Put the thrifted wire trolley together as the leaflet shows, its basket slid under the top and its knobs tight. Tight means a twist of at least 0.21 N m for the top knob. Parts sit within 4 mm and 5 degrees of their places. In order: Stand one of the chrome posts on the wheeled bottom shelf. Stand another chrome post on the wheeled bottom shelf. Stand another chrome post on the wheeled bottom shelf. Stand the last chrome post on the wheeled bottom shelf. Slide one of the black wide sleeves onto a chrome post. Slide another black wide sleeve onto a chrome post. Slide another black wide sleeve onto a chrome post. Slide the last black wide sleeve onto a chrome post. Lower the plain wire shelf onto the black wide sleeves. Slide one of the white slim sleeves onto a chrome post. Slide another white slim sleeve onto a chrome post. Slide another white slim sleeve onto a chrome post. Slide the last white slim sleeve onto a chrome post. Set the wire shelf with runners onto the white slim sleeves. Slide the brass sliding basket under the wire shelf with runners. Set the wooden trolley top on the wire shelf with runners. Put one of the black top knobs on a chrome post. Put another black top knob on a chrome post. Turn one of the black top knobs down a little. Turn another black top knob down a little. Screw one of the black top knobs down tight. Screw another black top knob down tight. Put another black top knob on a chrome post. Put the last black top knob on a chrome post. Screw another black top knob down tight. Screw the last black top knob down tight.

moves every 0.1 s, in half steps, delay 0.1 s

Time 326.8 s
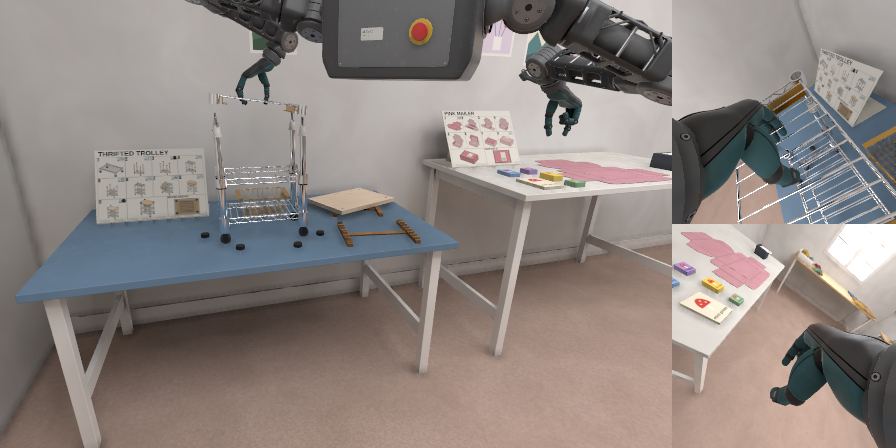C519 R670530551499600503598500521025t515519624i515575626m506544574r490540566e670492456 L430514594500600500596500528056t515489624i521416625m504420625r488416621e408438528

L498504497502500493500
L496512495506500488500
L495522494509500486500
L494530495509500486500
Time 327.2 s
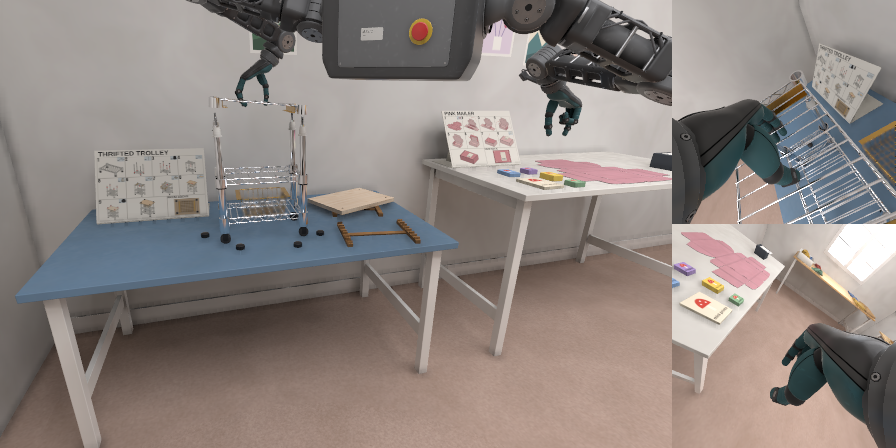C519 R670530551499600503598500521025t515519624i515575626m506544574r490540566e670492456 L429516593505600503596494528056t515489624i521416625m504420625r488416621e408438526

L495534496507500490500
L497534500
L500530500
L500528500
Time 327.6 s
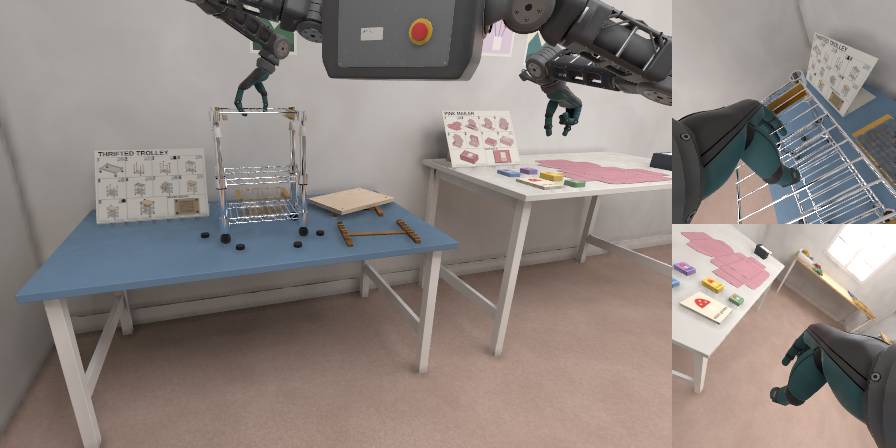C519 R670530551499600502598500521025t515519624i515575626m506544574r490540566e670492456 L429523593511599507595488527056t515489624i521416625m504420625r488416621e408437523

L500524500
L498520501
L498514501
L500510500t502480497
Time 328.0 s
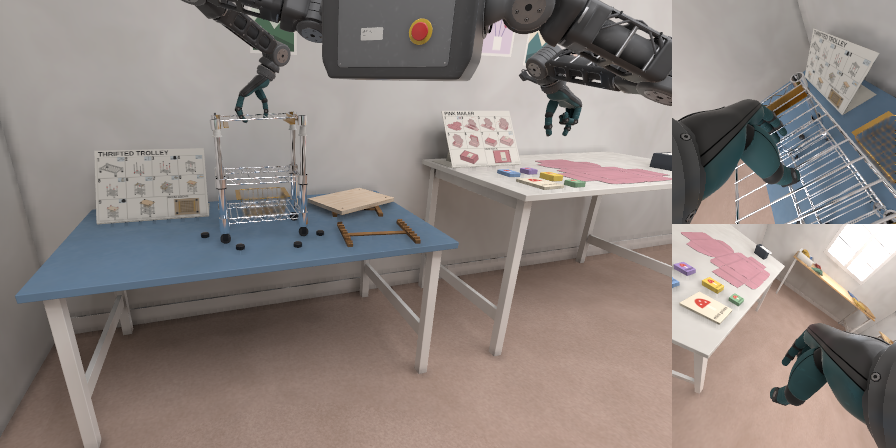C519 R670530551499600503598500521025t515519624i515575626m506544574r490540566e670492456 L429528593511599507595487527056t515489624i521416625m504420625r488416621e408438525

hold
hold
L498498501498500501500
hold
